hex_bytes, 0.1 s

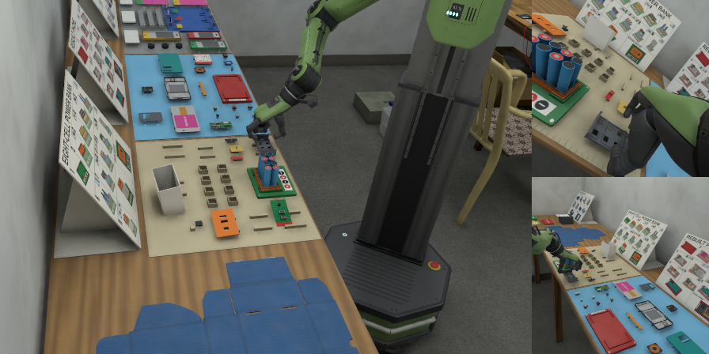R 87 882 1404, -2 100 -1, -96 -2 -27, 33, tips 15 14 109, 15 80 110, 6 43 74, -10 40 66. Base. Camera 922, 6 59 81, 99 -10 0

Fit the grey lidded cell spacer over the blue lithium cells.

800801818800800800A9A800800800800800800800800800800800800800800800
